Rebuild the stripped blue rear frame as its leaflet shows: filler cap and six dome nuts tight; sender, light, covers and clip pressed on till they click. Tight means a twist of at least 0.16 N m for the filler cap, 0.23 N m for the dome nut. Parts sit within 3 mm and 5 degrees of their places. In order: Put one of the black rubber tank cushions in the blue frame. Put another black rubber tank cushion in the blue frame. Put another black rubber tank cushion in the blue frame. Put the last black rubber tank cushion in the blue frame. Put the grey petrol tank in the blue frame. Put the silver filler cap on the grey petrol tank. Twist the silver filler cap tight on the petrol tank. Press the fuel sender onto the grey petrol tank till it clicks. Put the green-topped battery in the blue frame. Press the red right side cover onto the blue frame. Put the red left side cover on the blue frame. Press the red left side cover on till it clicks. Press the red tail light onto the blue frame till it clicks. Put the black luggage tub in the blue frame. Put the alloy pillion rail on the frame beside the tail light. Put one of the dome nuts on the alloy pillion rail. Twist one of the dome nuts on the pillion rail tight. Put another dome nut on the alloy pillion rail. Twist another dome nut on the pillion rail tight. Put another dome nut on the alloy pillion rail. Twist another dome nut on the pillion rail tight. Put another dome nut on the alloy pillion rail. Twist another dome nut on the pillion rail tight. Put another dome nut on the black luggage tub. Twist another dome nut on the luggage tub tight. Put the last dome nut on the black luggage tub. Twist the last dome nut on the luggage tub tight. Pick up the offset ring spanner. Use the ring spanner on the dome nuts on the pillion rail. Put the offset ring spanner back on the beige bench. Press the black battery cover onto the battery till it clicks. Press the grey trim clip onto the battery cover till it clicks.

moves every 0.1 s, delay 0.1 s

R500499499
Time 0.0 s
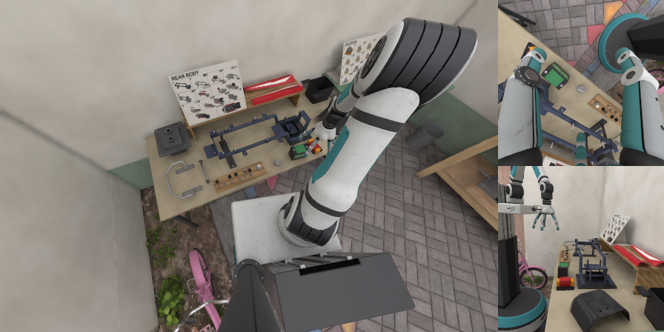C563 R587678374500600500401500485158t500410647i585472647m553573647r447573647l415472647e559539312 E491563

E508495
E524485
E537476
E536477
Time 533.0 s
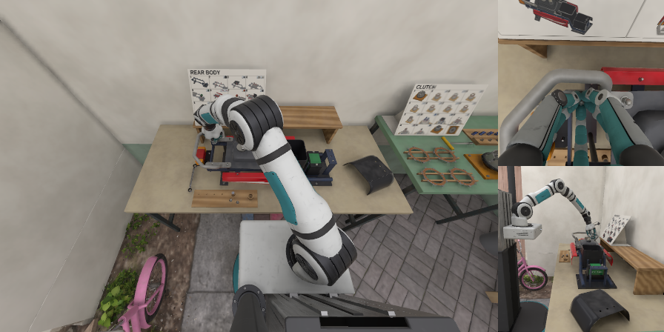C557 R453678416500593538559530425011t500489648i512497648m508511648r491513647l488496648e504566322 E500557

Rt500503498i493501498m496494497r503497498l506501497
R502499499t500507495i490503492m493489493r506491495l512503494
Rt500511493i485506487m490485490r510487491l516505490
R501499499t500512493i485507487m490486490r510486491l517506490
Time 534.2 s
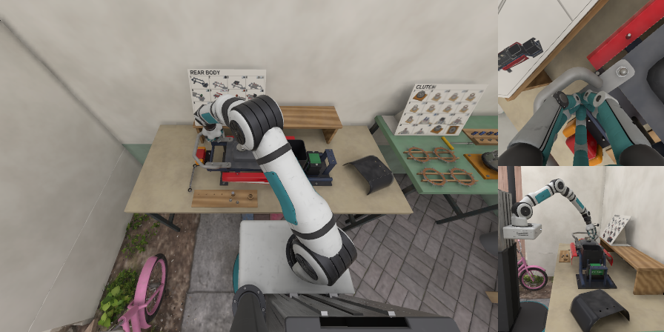C557 R454677417500593538479537409005t500492646i508497646m510506646r492509645l490498646e504566322 E500557

R500502499500550521500i485504490m483493491r508491493
R499502500501549521500r509492493l514502491
R499502500501549520500t500509495i487503493m484495493r509493494l511504493
R499502501500550521500t500505497i492501496m488498496r507497497l506502496
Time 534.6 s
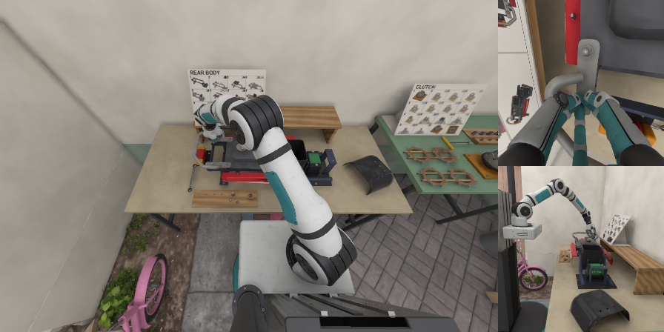C557 R454677416501593537416521449005t500492646i508499646m510506646r492508645l491497646e504566322 E500557

R499502502500550521500m490497496r503497498
R499502502501549521500i494501497m491498496r501496498
R499502503501549520500i494503496m492498496l507502496
R500502503501550520500m496495496r501497499
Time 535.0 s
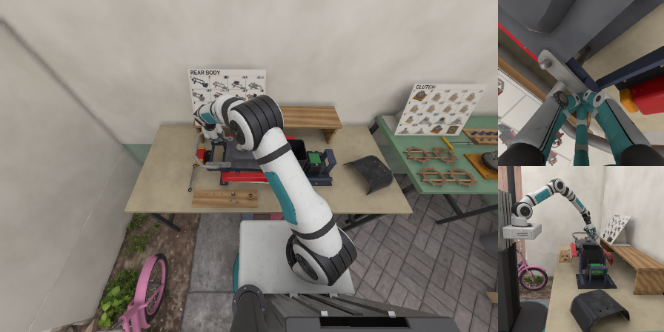C557 R454677416500593537402493519002t500492646i507497646m506507646r495509644l490497646e504565322 E500557

R500502503501550521500i493505495l507503496
R501502503501549521500
R501502503500549521500
R501502503500550521500i493503496r501497498l507501496
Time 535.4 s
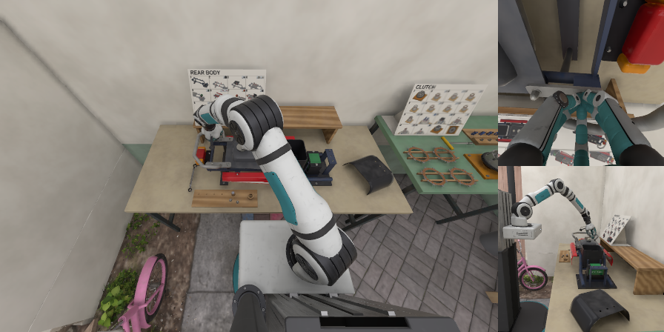C557 R453677416501593538444469577002t500493646i507497646m506507646r495509644l490498646e504565322 E500557

R501503503500550521500
R501503503501550520500
R501503503501548520500
R501504502500533514500
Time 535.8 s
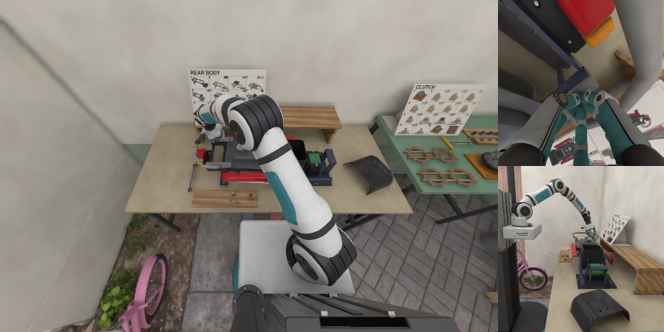C557 R453677416501593538519463591003t500493646i509497647m506508646r494509645l490499646e504565322 E500557

R502504502500514506500l508501496
hold
Rt500505497i490502494m495492495r502495497l509501496
Rt500505498i491502495m495493496r502496498l508501497
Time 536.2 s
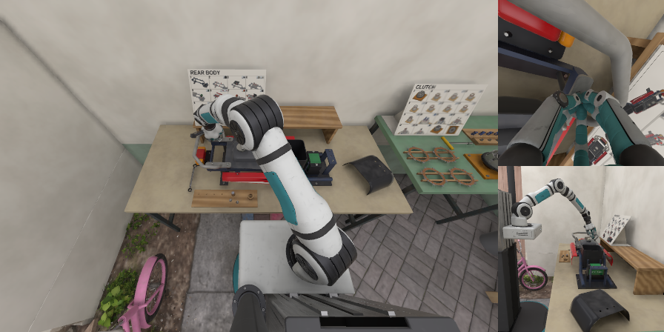C557 R453677416500593538549467581004t500492646i510498647m506509646r494510645l490499646e504565322 E500557

R501503502t500502498i494501496m497495496r501497498l505500497
R501502502t500496500i500499498m500501499r498501500l499498499
Rt500491501i506497500m504505500r496504502l494496501
R501501501t500490501i507497500m504505500r496504502l493497501
R502500500500499500500t500491501l493497501
Rt500496500i503499500m503504501
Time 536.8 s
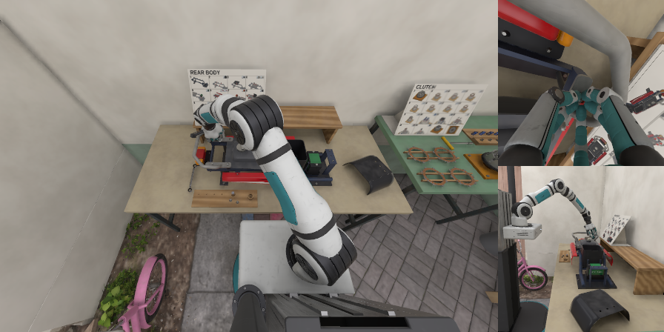C557 R453677416500593538549467581014t500485646i514495646m508511645r491513646l486496646e504566322 E500557

R501499500t500499500m503505502l499499500
R501500500501501500500t500501500m503506503
Rm504507503
R501500500500501500500
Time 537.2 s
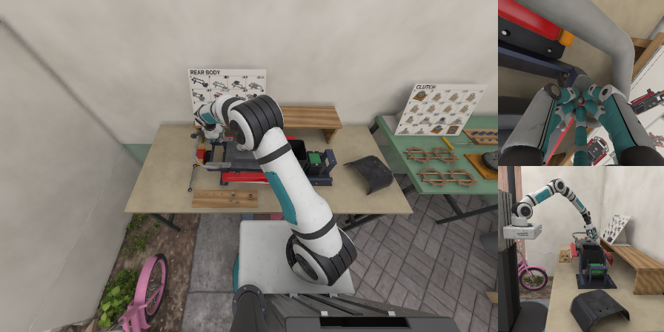C557 R454677416500593538549467581018t500481646i517495646m508511645r490514647l482494646e504565322 E500557

Rm504507503
hold
Rm503505503r500499500
Rt500504500i496501500m500500502r503496500l503501500
Rm499499501l504501500
Rt500505500i495501500m498497501r503496500l504502500
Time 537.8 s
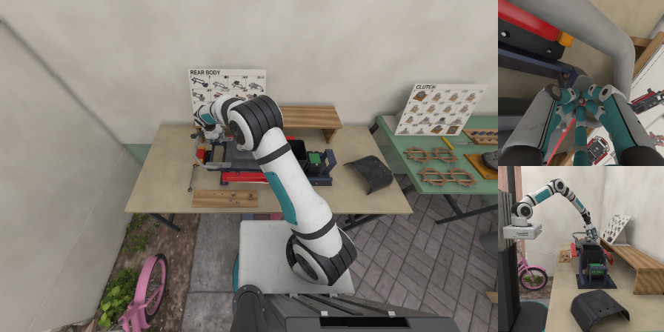C557 R454678416501592538549466580015t500484646i516495647m509512646r491513647l484494646e504566322 E500557

Rt500505500i495502500m497497500r503495499l504502500
Rt500499500i495502500m497496500r503495500l500501500
Ri495502500m497496500r503496500l499500500
Ri494502499m496495500r501500499
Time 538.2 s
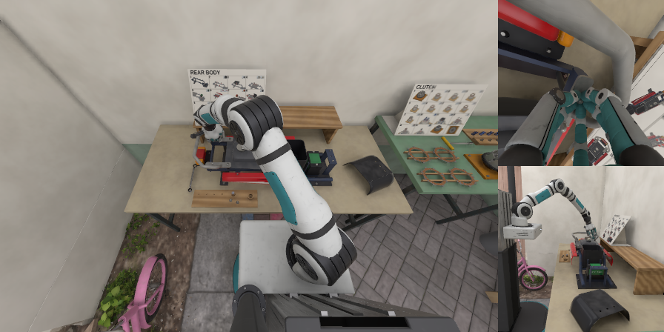C557 R454678416501593538549467580008t500486647i512496647m507509647r493509647l486496647e504566322 E500557

Ri499501499m495494501
R501499499t500505498i494503496m496495496r505494496l507502497
Rt500509496i488505492m493490490r509488493l512504493
Rt500512494i484506489m490487486r511485490l516505491
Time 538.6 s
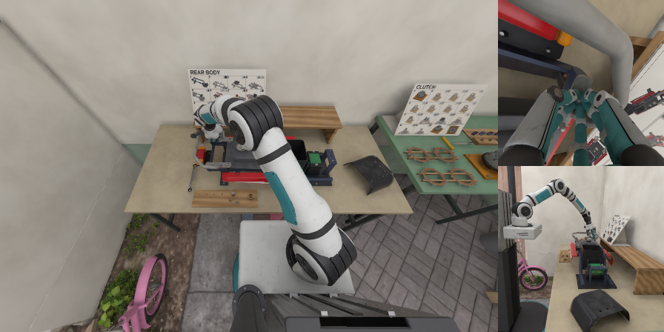C557 R454678416501593538549467580007t500485647i510496647m505507650r494508647l485495647e504566322 E500557

R501499499500501501500t500508496i488503493m493491492r507490493l511503494
R501500499500516507500t500507496m493492493l509502495
R501501499500536515500t500508496i488504492m493491492r508489492
R501501499500547519500t500509495i486506491m492490491r509488491l511502494
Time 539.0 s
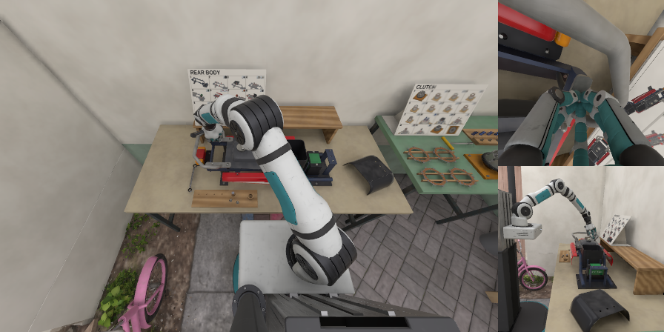C557 R454678417500593538564471571004t500487646i509496647m505506646r495507647l487497645e504566322 E500557

R500501499500548520500t500510495i485507490m491489491r508486490l512500494
R500501499500533514500t500509495m490489491
R500502499500514506500t500503498i492506494m493494495r504490494l508496497
Ri493504496m494496497r504492496l507495498
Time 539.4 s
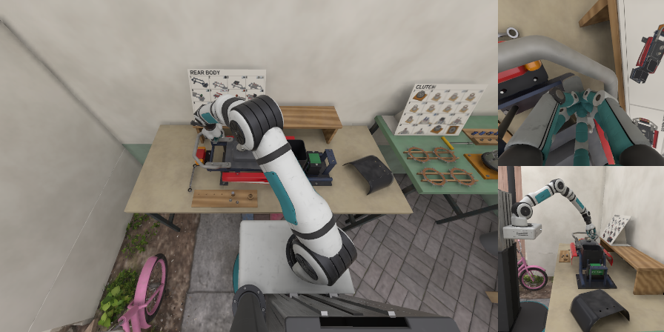C557 R454677417500593538595489527002t500489645i508495646m507505646r497507646l487500645e504566322 E500557

Rt500503498i492505495
Rt500503499i493504496m494496497r504493496l505498498
R499501500t500501499i497502498m498498498r502497498l502499499
R499500500t500501500i500500499m500499500r500500499l500501500
Rt500499500m500500499l499500500
R500499500i500500499m500500499r500500499
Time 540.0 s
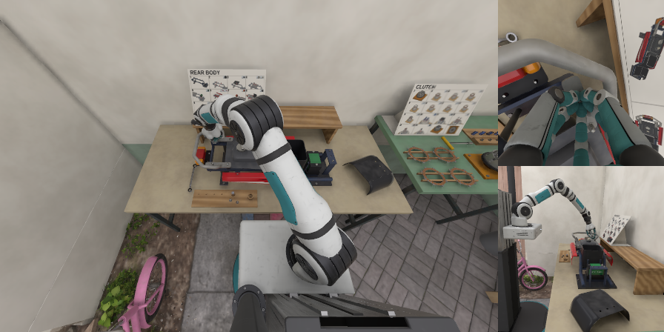C557 R454677416501593537596489525006t500487646i511494647m508507647r495509647l487499645e504566322 E500557

R500498499501499500500m500500499r500500499l499498500
Rt500498500i501500500m501501500r499501500l497498500
R500499499t500497500i503499500m502502500r498502500l495497500
R501500500500501501500t500498500
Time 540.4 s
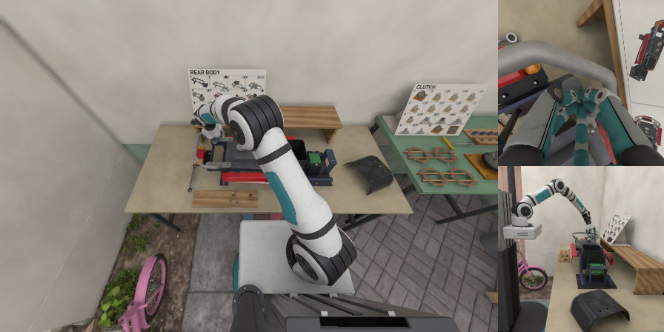C557 R454677416500593538596489526010t500485646i512494647m509508647r494511647l485499645e504565322 E500557

Rt500500499m501501499r498501499l498499500
Rl501500500
R501499499l502501500
Rm500501500
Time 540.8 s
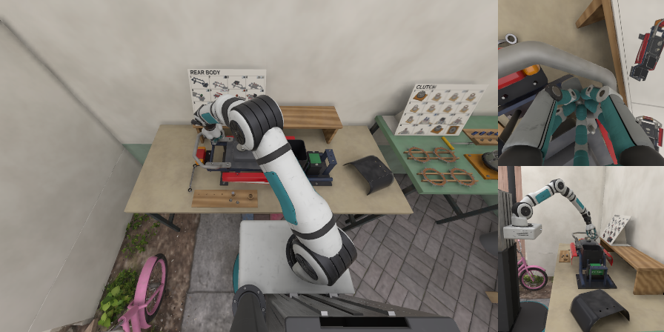C557 R454678417500593538596490525013t500484645i515493647m510509646r492512646l483498645e504566322 E500557

Rt500499501i503500500m501504501r498503501l501499501
Ri503501500m501505501l500497501
Rt500499501
R501497499t500498501m501503500r498502500l499498500
R501495499
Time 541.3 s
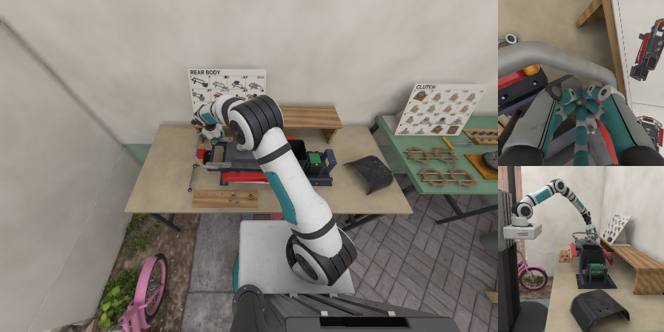C557 R454678416500593538596490525019t500483646i517494647m511514647r490514647l483495646e504566322 E500557

R501493498l499499500
R501491498t500499500
R501493499
R501496499
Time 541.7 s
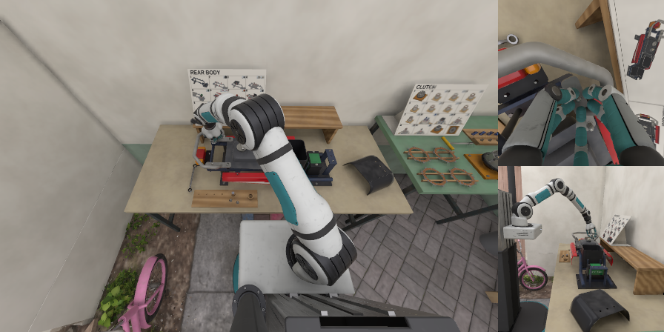C557 R454675416500593538596490525022t500481647i517494647m512515646r489516647l482494646e505564321 E500557

hold
hold
R501497498
R502489490499497499500
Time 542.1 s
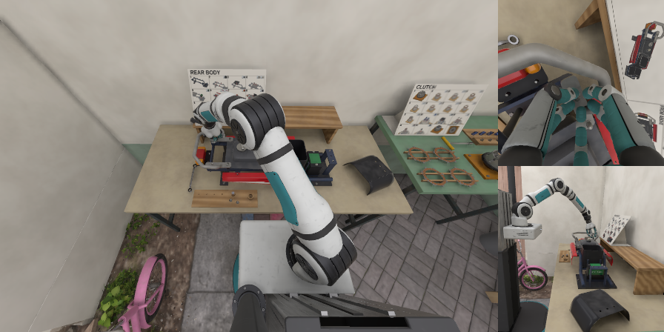C557 R454675416500593538596490525022t500481647i517494647m512515646r489516647l482494646e505564321 E500557

R504480480499492497500
R507475468498484494500
R510475459497477491500
R513478452496471489500
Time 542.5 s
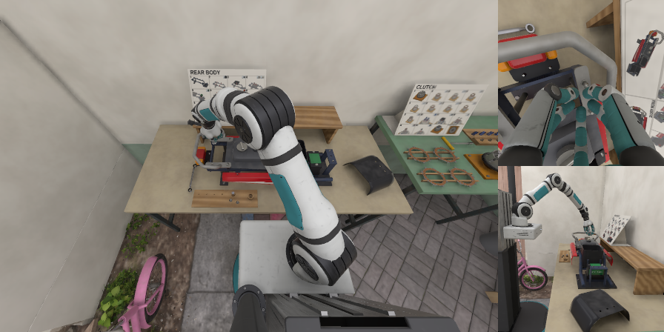C557 R455667406500593536590485541022t500481647i517494647m512515646r489516647l482494646e508557315 E500557

R514482447495466488500
R515485445494463487500
R515488445494463488500
R514491447494463489500
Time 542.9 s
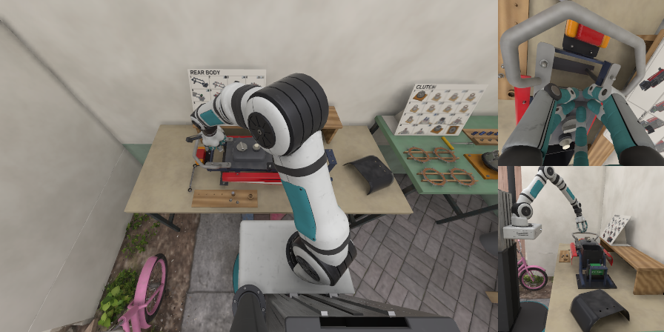C557 R461660384500596530555475580022t500481647i517494647m512515646r489516647l482494646e514544302 E500557

R515494449494462489500
R514497449494462490500
R514499450495462491500
R514502452495463492500
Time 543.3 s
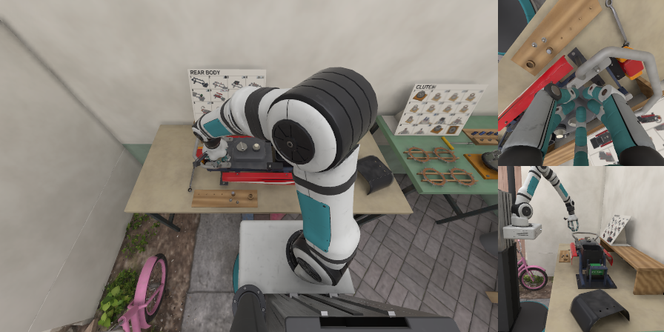C557 R467658360500598522494478597022t500481647i517494647m512515646r489516647l482494646e523535288 E500557

R514507456494465493500
R512519463495470494500
R510532471496475496500
R507546480497480497500
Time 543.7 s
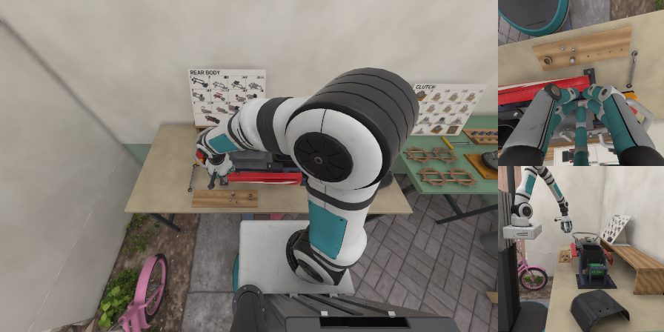C557 R471664346500599516454486588022t500481647i517494647m512515646r489516647l482494646e526533283 E500557

R506556487497484498500
R506560490498487498500
R506559491498488499500
R505554492499490499500
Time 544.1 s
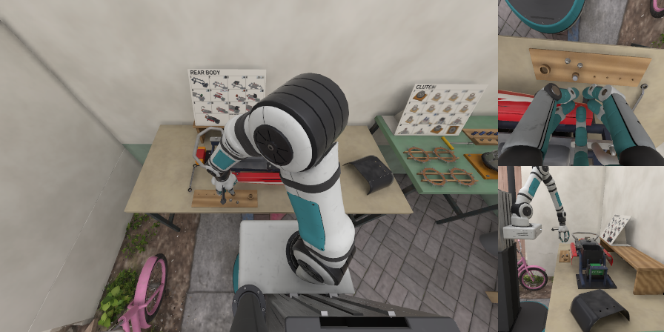C557 R473691339500599512433492574022t500481647i517494647m512515646r489516647l482494646e512542295 E500557

R504546494499492500500
R503535496499495500500
R502526499500497500500
R501518500
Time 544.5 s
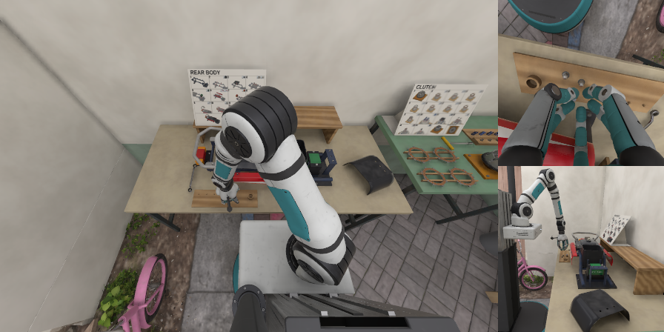C557 R475706338500599510427493568022t500481647i517494647m512515646r489516647l482494646e505549303 E500557

R501512500
R501505500
hold
hold
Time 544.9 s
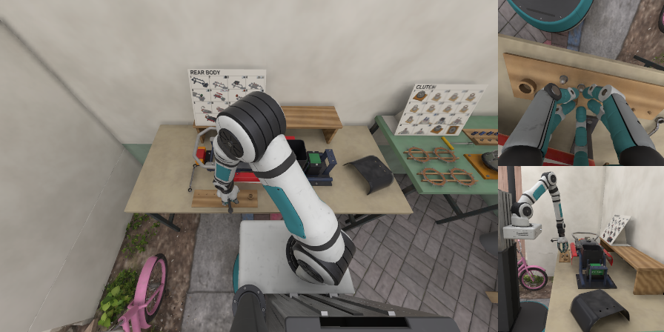C557 R474711338500599511426493567022t500481647i517494647m512515646r489516647l482494646e501554306 E500557

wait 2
R501506500
R500513500
R500517501
R500517501
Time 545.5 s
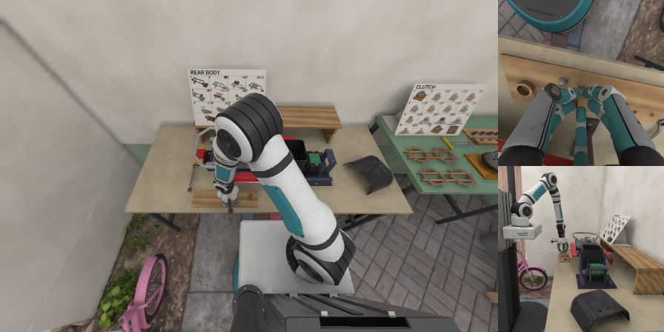C557 R474715338500599511426493567022t500481647i517494647m512515646r489516647l482494646e499557308 E500557

R501515501
R501511500
R501505500
hold
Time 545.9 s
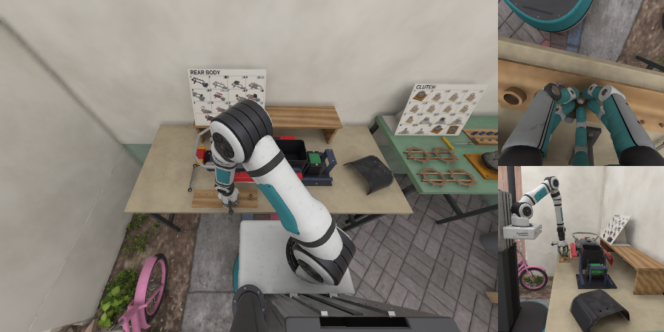C557 R474721339500599511426493567022t500481647i517494647m512515646r489516647l482494646e497561311 E500557

Ri502500500
hold
Rt500501500i499500500m499499500r501498500l501500500
Rt500504500i496501500m497496500r503496500l504501500
R500500500r503496500
Rt500504501i496501501m497496500r503495500l504501500
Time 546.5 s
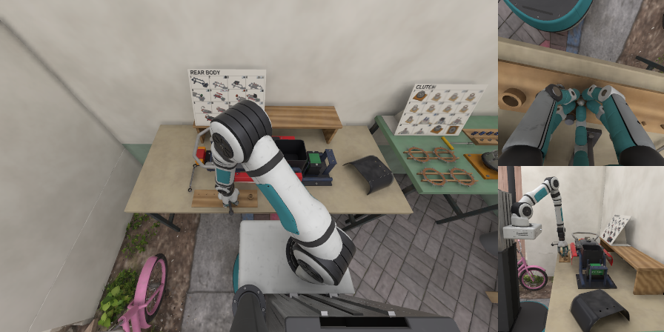C557 R474721339500599511427493567015t500485646i514495646m510512647r491513647l485495647e496561311 E500557

Rt500504501i496501501m496496500r503495500l505502500
Rt500504501i496501501m497496500r503495500
Rt500501499i499501499m499498499r502497498l501500499
Rt500505496i493502495m496494495r506493494l507502495
